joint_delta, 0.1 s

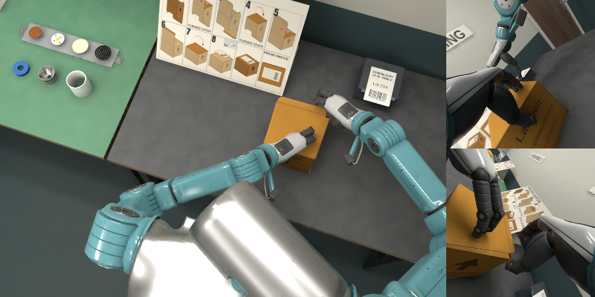R joints 64 39 -72 93 66 -33 -9, 560 -86 973, 28 18 -94, 50 81 30, 61, tips 15 9 124, 21 85 126, 4 85 125. L joints 23 13 -51 115 -1 -59 27, 444 -42 945, 34 -22 -91, -76 51 -41, 69, tips 15 -5 124, 21 -89 125, 4 -90 126. Torso joints 369. Base. Camera 10 18 2102, 30 11 -95, 33 -94 0

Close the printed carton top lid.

R500500500499501500499499t500500500i500500500m500500500 L506497501494508494498501t500500500i500500500m500500499 B500500500
